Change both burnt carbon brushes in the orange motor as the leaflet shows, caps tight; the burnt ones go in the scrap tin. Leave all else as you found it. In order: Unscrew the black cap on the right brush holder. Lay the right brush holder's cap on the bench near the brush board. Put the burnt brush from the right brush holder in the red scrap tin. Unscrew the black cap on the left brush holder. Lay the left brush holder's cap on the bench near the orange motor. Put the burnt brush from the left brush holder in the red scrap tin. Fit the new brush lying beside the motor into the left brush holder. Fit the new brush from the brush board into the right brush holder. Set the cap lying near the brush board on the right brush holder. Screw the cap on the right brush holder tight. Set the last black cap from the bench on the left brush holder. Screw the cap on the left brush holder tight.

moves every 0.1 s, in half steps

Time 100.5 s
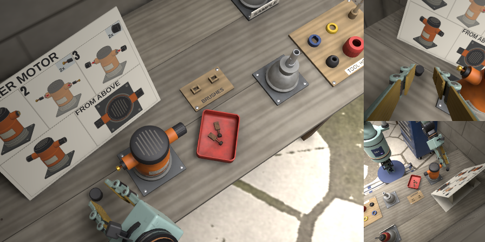C569 R465747295452571552561485578049e554579241

R470522507477534530500
R476522509486522519500
R486522508492510509500
R492514505
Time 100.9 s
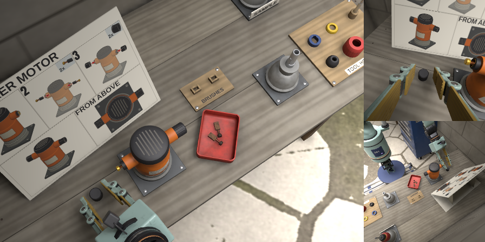C569 R460752296451570552573500569049e550584242

hold
hold
hold
R498508503
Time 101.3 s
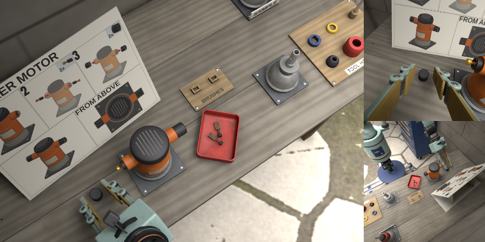C569 R460752296451570552572500569049e549585242

R494516506
R489526510
R489528510
R492524509
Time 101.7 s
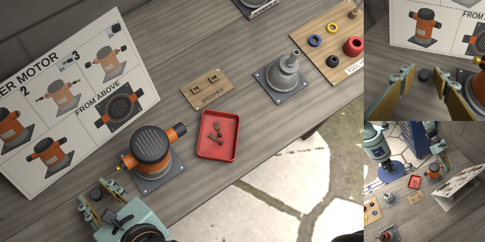C569 R458757298451570552572500569049e546589244

R494512506
R499504502
hold
hold
R500500500500500500460
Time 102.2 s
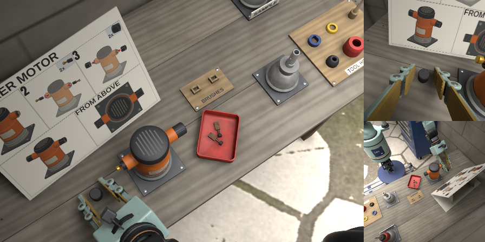C569 R458758299450570552572500569049e545591244

R500500500500500500460
R500500500500500500460
R500500500500500500463
hold
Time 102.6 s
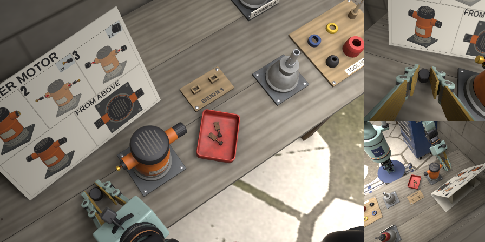C569 R458758299451570552572500569029e545591244

hold
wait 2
R500490500503498499500
R500480500508496495500
R500472500520490486500
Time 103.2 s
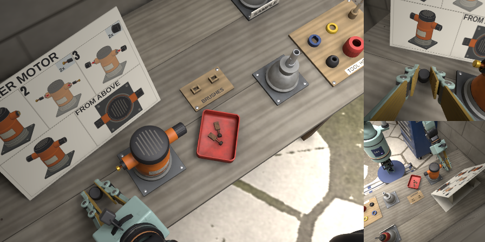C569 R458755299451569553570495571029e546589244

R501472503532486478500
R501476503541486471500
R502478501543488468500
R502482501543490463500
